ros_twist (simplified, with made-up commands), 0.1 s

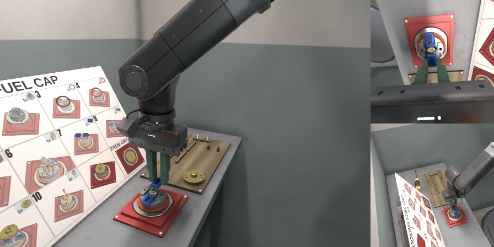R 578 124 56, 0 0 -100, 98 19 0, 17. Base. Camera 295 455 344, 51 -78 -35, -83 -56 2

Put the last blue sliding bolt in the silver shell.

twist: {linear: {x: 0.000, y: -0.001, z: 0.000}, angular: {x: 0.06, y: 0.04, z: 0.07}}
gripper: {position: 0.014}
cmd_vel: {linear: {x: 0.000, y: 0.000}, angular: {z: 0.00}}
